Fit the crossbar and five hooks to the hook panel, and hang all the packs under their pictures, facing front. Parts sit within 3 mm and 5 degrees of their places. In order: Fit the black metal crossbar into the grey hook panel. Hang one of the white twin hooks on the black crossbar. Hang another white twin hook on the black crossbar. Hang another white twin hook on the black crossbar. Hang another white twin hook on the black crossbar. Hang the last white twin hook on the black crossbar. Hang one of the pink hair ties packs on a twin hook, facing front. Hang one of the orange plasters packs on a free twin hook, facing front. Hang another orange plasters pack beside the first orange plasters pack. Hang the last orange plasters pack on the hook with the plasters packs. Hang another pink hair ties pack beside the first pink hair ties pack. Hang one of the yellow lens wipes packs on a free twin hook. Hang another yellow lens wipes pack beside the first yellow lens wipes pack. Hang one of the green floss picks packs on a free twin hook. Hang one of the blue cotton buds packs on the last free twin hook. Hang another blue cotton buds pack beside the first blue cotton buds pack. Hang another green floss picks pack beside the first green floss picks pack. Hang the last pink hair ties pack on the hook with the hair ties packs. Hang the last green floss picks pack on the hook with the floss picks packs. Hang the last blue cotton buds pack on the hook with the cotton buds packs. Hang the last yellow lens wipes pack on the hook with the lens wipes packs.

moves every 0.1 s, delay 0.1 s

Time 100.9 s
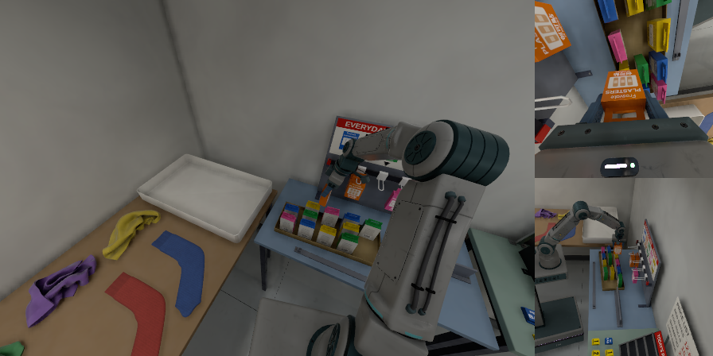C542 R570645392480597513442500418065e576541311

R523502492500533500500
R523502491500532500500
R523501491500532500500
R523502491499533499500
R523502492499533499500
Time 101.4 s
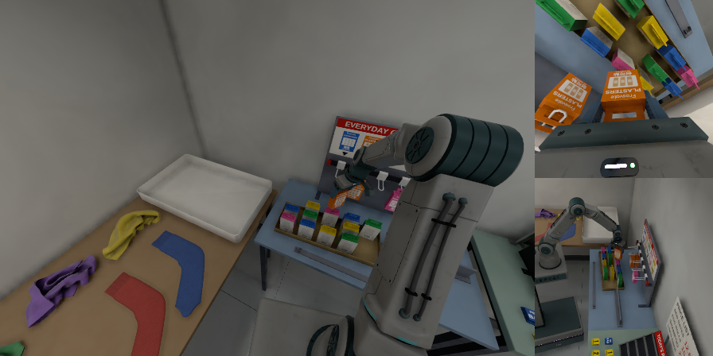C542 R582646387491597522406500465065e572536307

R524502491500533500500
R524501491500533500500
R525501497500531499500
R524502505500528499500
R522502517500522500500
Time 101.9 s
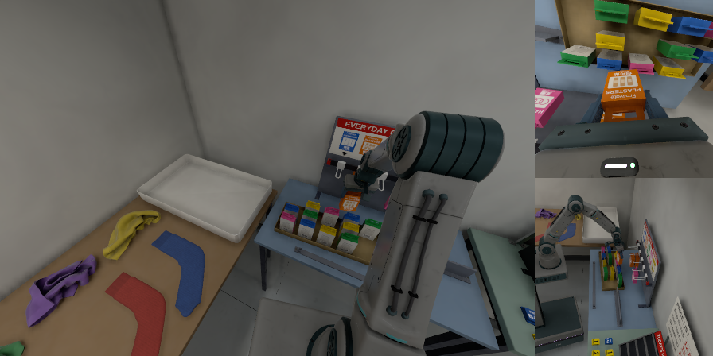C542 R595647384505597523403500523065e566535307

R520501525500515500500
R515501525500509500500
R510501519500506500500
R504500511
hold
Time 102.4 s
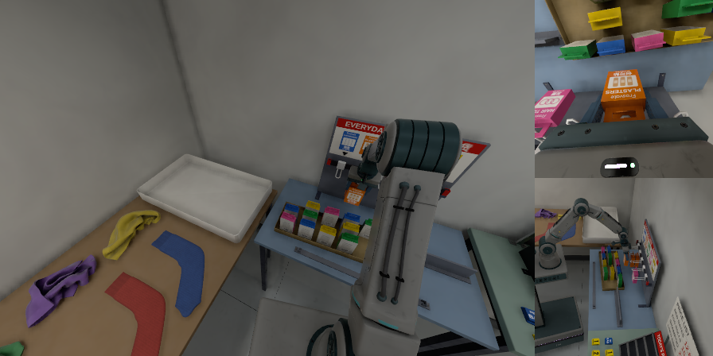C542 R603648395510597521410500544065e565542316

R500499500
hold
hold
hold
R501503503501500499500
R502506506502500499500
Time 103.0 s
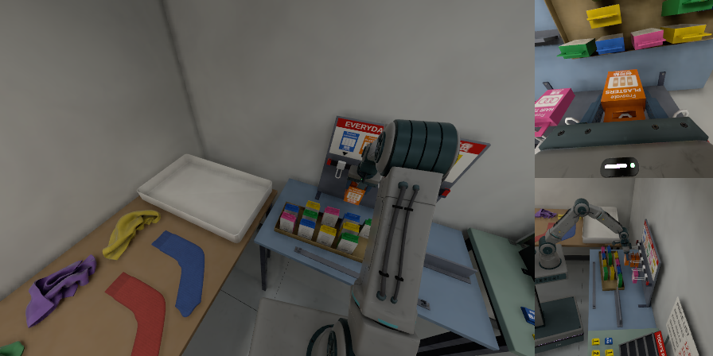C542 R603648395510597521410500544065e565542317

R504506509
R505504510
R505504509
R503505508
hold
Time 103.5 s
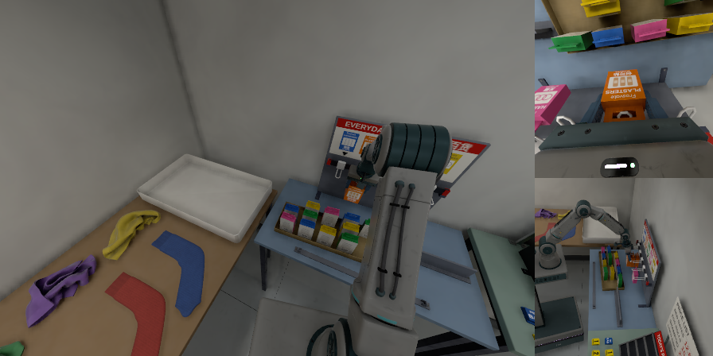C542 R605650400511597522410500544065e567546321

R501501502
hold
hold
hold
R500500500500500500515
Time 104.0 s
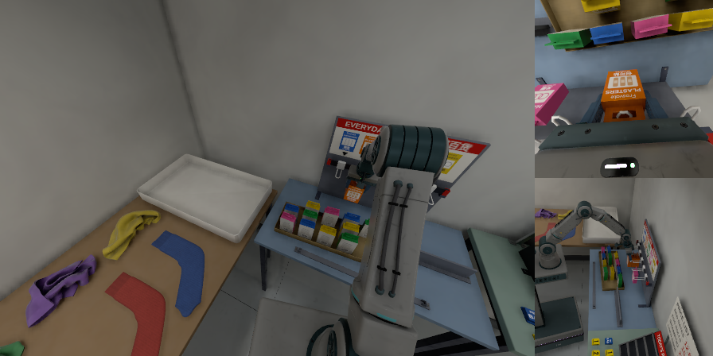C542 R606651400511597522410500544065e567546321

hold
hold
hold
hold
hold
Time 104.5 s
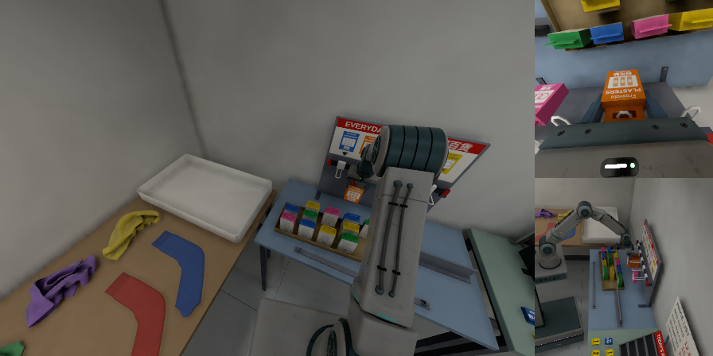C542 R606651401511597522410500544078e567546321

hold
hold
hold
R498492496
R496483491
